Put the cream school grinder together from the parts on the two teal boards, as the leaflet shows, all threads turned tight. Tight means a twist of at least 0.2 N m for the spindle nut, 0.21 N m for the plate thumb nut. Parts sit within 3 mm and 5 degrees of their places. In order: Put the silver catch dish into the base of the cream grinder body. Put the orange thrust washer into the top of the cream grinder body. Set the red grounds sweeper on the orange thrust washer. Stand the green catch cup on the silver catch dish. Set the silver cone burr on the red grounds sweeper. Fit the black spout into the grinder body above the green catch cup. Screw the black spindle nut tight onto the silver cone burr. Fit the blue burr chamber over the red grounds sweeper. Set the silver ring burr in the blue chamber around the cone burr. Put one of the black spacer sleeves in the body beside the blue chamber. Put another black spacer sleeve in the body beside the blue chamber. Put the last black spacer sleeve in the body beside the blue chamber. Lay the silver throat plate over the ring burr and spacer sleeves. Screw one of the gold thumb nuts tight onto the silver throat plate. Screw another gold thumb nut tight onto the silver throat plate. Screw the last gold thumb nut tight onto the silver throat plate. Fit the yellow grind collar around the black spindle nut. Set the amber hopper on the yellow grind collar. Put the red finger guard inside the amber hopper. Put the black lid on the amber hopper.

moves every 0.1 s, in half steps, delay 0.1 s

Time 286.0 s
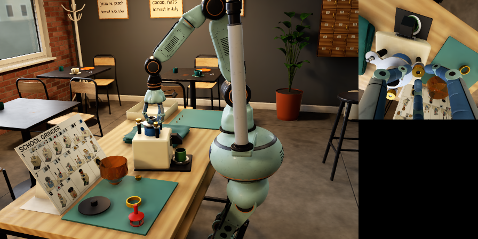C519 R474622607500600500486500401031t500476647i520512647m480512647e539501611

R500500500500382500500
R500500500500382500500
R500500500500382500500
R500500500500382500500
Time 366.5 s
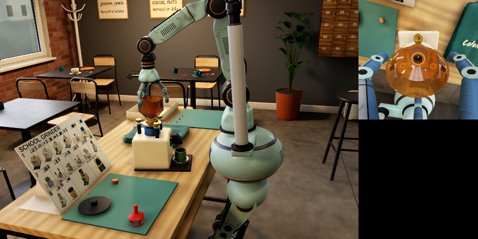C519 R467600621501600498557501582132t500426647i565536647m436537647e546500613

R501450492t500511500i490495500
R498450470t500507500i489495500m510494500
R497460446t500504500i489494500m511494500
R496472420500498498500t500504500i490494500m511493500
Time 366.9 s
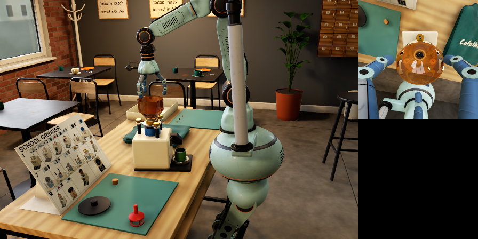C519 R467591618501600498557501582109t500438647i554531647m446532646e549499613

R493484404498496500500t500505500i490494500m511494500
R493494398498494500500t500507500i490494500m511494500
R494502396498492500500t500508500i490494500m511494500
R493512398498492500500t500509500i490494500m510494500
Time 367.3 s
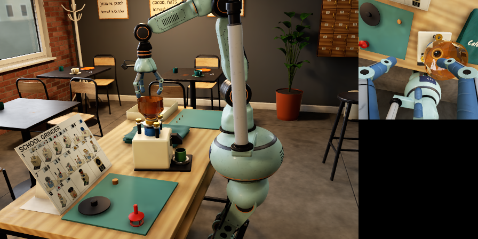C519 R466587596501600499554500584082t500445647i540523647m460523646e547499610

R493522398498492500500t500508500i490494500m510494500
R493530402500490500500t500511500i490494500m510494500
R493536404498490500500t500512500i489494500m510494500
R496542406498492500500t500512500i490495500m509495500
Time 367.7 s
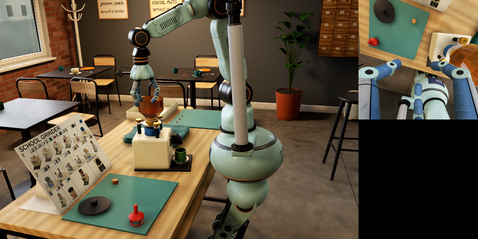C519 R464592573501600500548500588056t500457647i529517647m472516646e539501605

R494548408498492500500t500512500i495497500m504498500
R494552410498492500500t500512500i496498500m503498500
R495556412498492500500t500502499i496497499m504498499
R495558414498490500500t500506498i489494496m511493496
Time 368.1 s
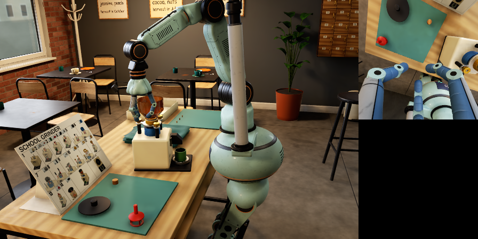C519 R464601556502600499543500590038t500470647i522513647m478513646e532504598

R495560416498490500500t500503499i497498499m502499499
R495562416498492502500t500510498i492495497m507496497
R495564418498492502500t500501501i506503502m495503502
R496564420500492500500t500501500i499500500m501499500
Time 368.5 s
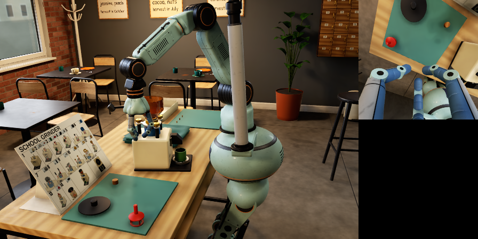C519 R463614537501600500537500593024t500476645i515509645m484509644e522511586

R494562420500492500500t500498502i507504503m494503503
R494564422498492500500t500499501i504502501
R496570422498492500500i504502501
R494572426498492502500
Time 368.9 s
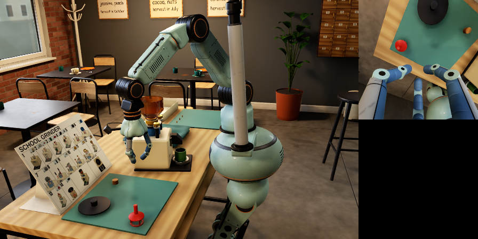C519 R461630517502600500530499595030t500476647i520511646m480511647e513524569

R495574432498494502500
R496574442498496500500
R498570456
R499558474
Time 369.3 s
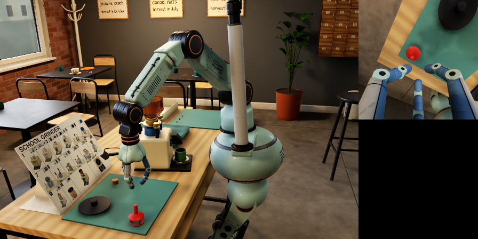C519 R461647503502600500526499597031t500476647i521512646m479512647e508537557

R498540488
R499520496
hold
hold
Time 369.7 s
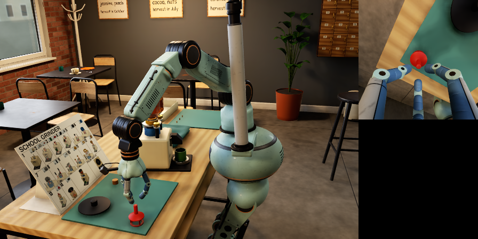C519 R461654500501600500526500597031t500476647i521512646m479512647e506541555

hold
R500510502
R500522502
R500534500
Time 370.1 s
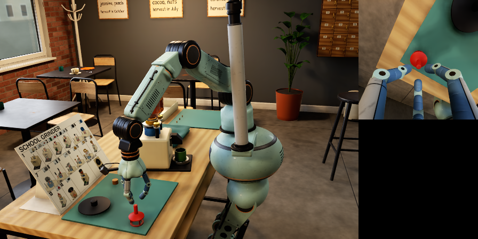C519 R461655501501600499526500597031t500476647i521512646m479512647e506542555

R500538500
R500530500
R500522500
R500512500
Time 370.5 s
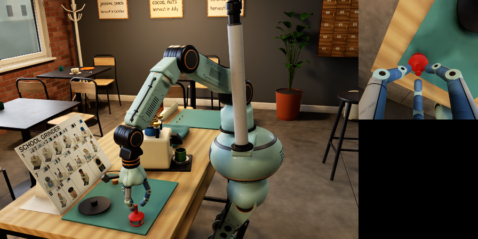C519 R461662501501600500526500597031t500476647i521512646m479512647e504546553

hold
hold
Rt500505500i496498500m505497500
hold
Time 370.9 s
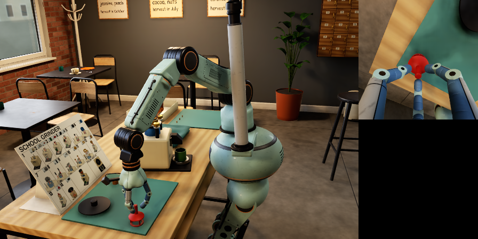C519 R461663501501600499526500597031t500476647i521512646m479512647e504546553

Rt500505500i496498500m505497500
Rt500505500i496498500m506497499
Rt500505500i496498500m505497500
Rt500505500i496498500m505497500
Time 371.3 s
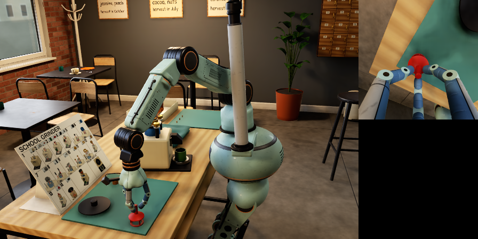C519 R461663501501600499526500597017t500484647i515509647m486508647e504546553

Rt500505500i496497500m505498500
Rt500505500i496497500m505497500
Rt500500499i496497500m501499499
Rt500505498i494497497m507495496
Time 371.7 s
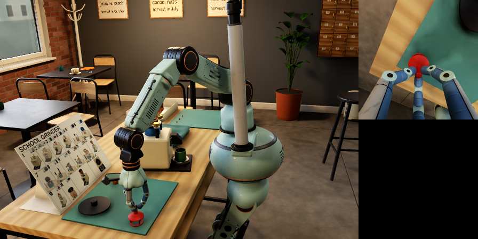C519 R461663501501600499526500597011t500487647i513507648m489507648e504546553

Rt500513493i484491490m517490489
Rt500520489i478488484m524487483
Rt500515492i482490488m519489487
hold
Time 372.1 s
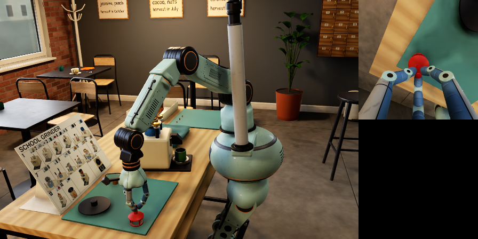C519 R461663501501600499526500597008t500488646i511506646m490506647e504546553

hold
R500484500
R500466502
R501444510500498500500
R501428522
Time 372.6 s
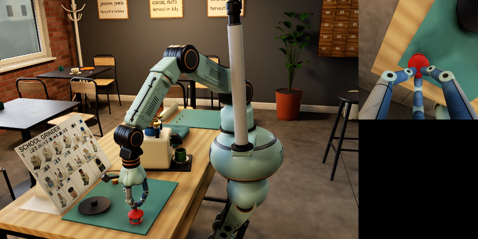C519 R461660501501600499526500597008t500488646i511506646m490506647e505544554

R501416540
R503414556
R503416568t500515491i481489487m520488486
R503420572t500517490i479488485m522487484
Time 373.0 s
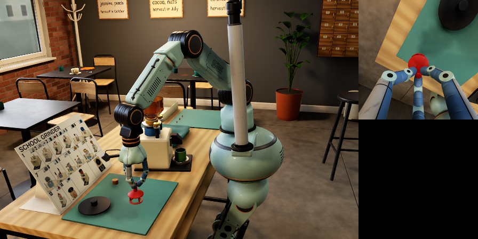C519 R461643509501600499525501597008t500488646i511506646m490506647e510531563

R504422578t500519489i477487483m524486482
R504428580t500520488i476486481m525485480
R505432582
R503432584
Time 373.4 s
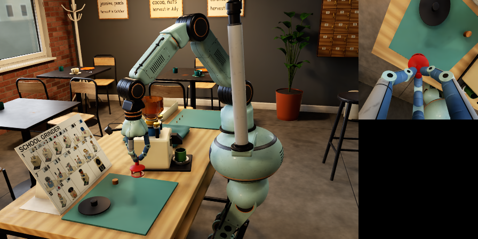C519 R462626525501600499525501597007t500488646i511506646m490505646e516517577

R505434582
R505434582
R505434582
R503434584
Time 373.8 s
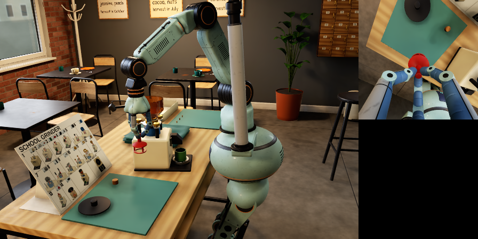C519 R463609546501600499525501597007t500488646i511506646m491505646e528506594

R503434584
R503434584
R503434586
R505438588
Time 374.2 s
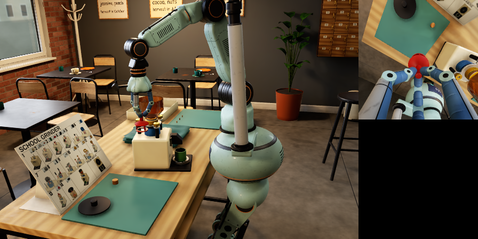C519 R464594565501600498525501597007t500488646i511506646m491505646e538502604

R504442590
R504446592
R505452596
R505460598
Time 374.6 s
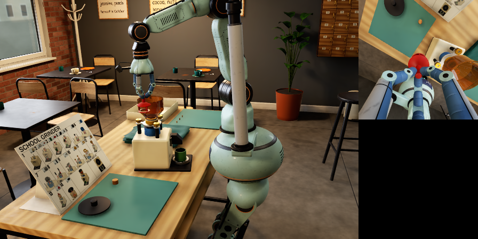C519 R465583582501600498525501597007t500488646i511506646m491505646e545500609

R503470602
R504482604
R503494600
R504506590
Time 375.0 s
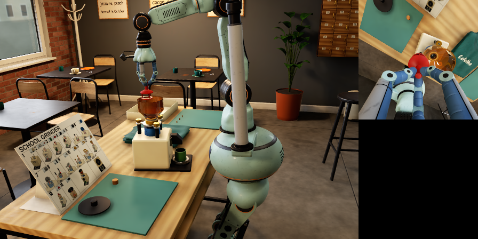C519 R466576607501600498525502597007t500488646i511506646m491505646e552499612

R503512568
R502512544
R499506522
R499502506
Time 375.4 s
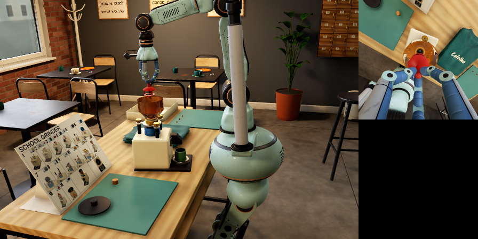C519 R467578620501600498525501597007t500488646i511506646m491505646e552499613

hold
hold
R502512500
R504526499
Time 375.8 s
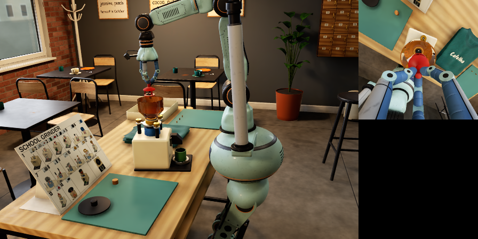C519 R467578621501600499525501597007t500488646i511506646m491505646e552499612

R502542500
R500556500
R500566500
R500568500
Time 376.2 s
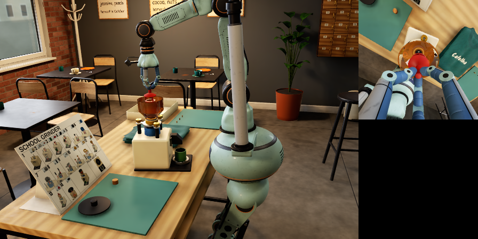C519 R467587621501600499525501597007t500488646i511506646m491505646e550499613

R500562500
R500554500
R500540500
R502526500
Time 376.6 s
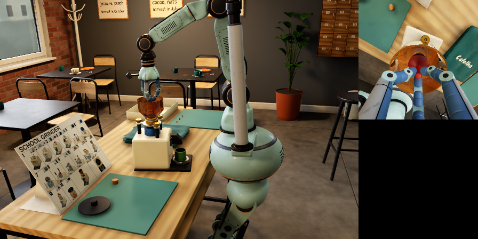C519 R467602620501600499525501597007t500488646i511506646m491505646e544500613

R502512500
hold
R500502500
hold
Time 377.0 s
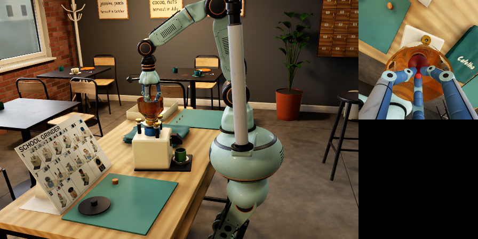C519 R467604621501600499525501597007t500488646i511506646m491505646e544500613

Rt500515491i481489487m519488487
Rt500505498i493496497m507496497
Rt500499500i501500500m499500500
Rt500497500i502502500m497502500
Rt500495500i504502500m496502500
Rt500493500i506503500m493504500
R500500500498500500500t500495500i505503500
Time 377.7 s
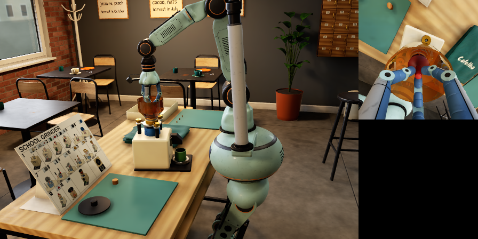C519 R467604621501600499525501597017t500483646i515508646m486508647e544500613

Ri502502500m496502500
R500496500
R500484500
R500468500
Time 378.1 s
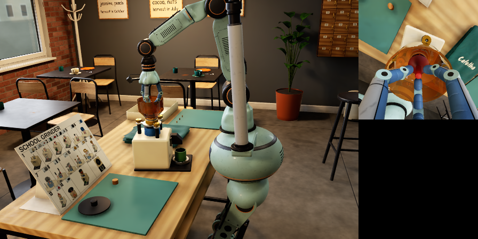C519 R467604620501600498525502597024t500480646i517510646m483510647e544500613

R500452500
R498440498t500493500i506503500m494504500
R492440487t500491500i508504500m492505500
R484446470m493504500
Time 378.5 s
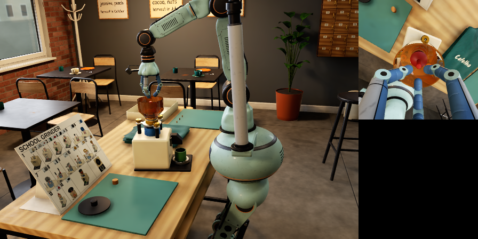C519 R467591619501600498525502597033t500475646i521512646m479512647e549499613

R468472444
R455498421
R452524413
R452540413500500500500
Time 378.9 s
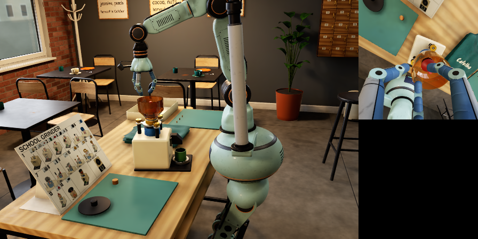C519 R460588606501600499525501597041t500471646i525514646m475514647e544500612

R455550417
R457558421
R457562421
R455564421
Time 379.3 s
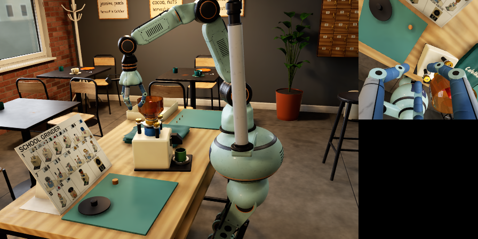C519 R449601586502600499525500597042t500471646i525514646m475514647e527506605

R458566425500500502500
R458566425
R458568423
R458568425
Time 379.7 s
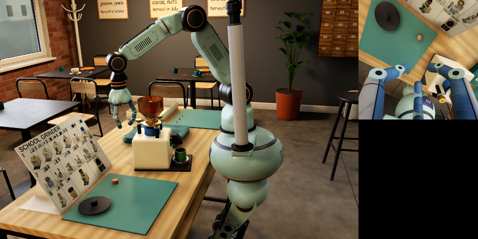C519 R440616569502600500525500597042t500471646i525514646m475514647e512514596

R458566425
R458566425
R458566425
R458568425
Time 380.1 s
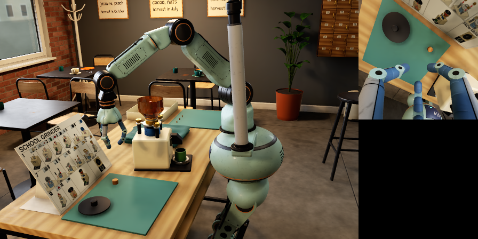C519 R430630553502600500525500597042t500471646i525514646m475514647e500527586

R460570427500500502500
R460572429
R461574431
R461578434
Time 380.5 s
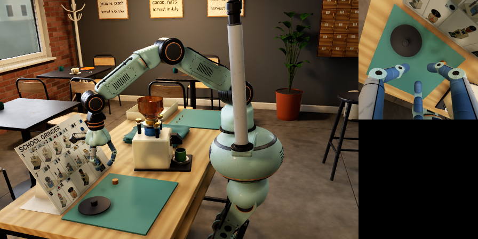C519 R422646537501600501525499597042t500471646i525514646m475514647e490545575

R467580446
R474576457
R484562474
R492544489
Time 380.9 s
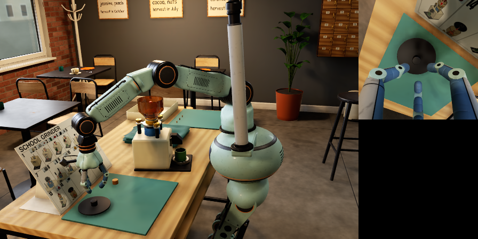C519 R417660527501600501525499597042t500471646i525514646m475514647e485560568

R498522498
hold
hold
R498500500
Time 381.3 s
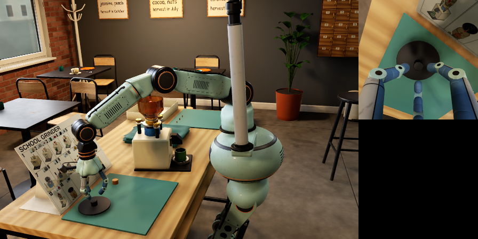C519 R417665527501600500525499597042t500471646i525514646m475514647e484565567

hold
hold
R500510500
R502522500
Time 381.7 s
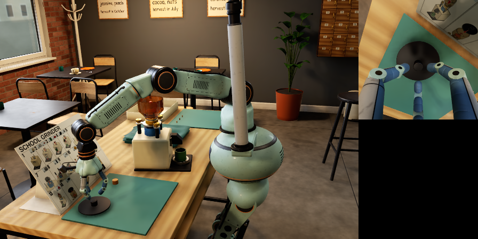C519 R416665527501600500525500597042t500471646i525514646m475514647e484566567

R502534500
R500540502
R500534502
R500522500
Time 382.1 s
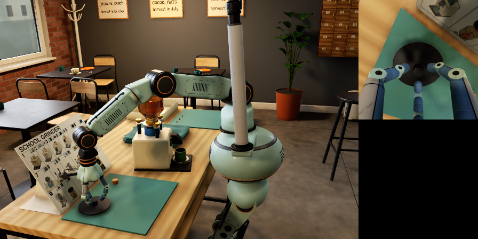C519 R417673527501600500525500597042t500471646i525514646m475514647e483570566

R500510500
hold
hold
R500500500t500504500i497498500m504498500
hold
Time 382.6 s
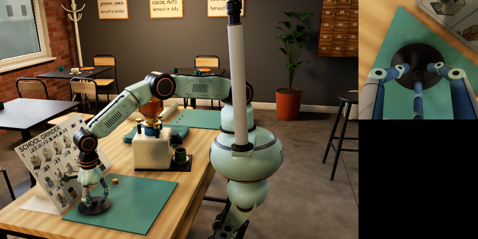C519 R417674527501600500525500597041t500472646i525514646m475514647e483571566

Ri497498500m504498500
Rt500504500i496498500m504498500
Rt500504500m504498500
Ri496498500m504498500
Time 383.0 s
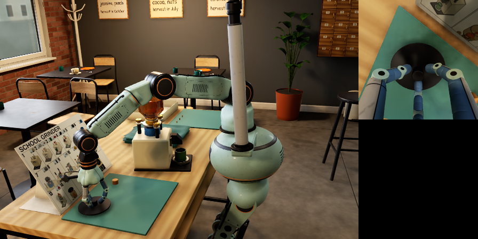C519 R417674527501600500525500597030t500477646i521512646m480511647e483571566

Rt500504500i496498500m504497500
Rt500504500m504497500
Ri496498501m504497500
Rt500499500m500500499
Rt500501500i499500500m502499499
